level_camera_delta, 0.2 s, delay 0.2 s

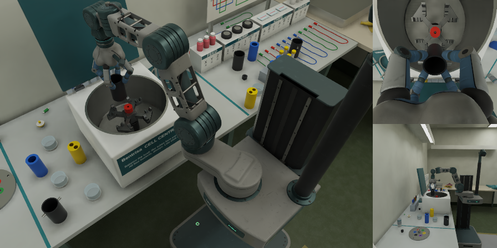R -277 750 846, 0 100 0, -99 0 10, 51, tips 0 -35 157, 35 0 157, 0 35 157, -35 0 157. Base. Camera 1053, -1 77 64, 100 1 0

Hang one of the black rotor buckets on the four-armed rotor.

R499526500501499500485t500517493i473500488m500472487r529500487 B500500500
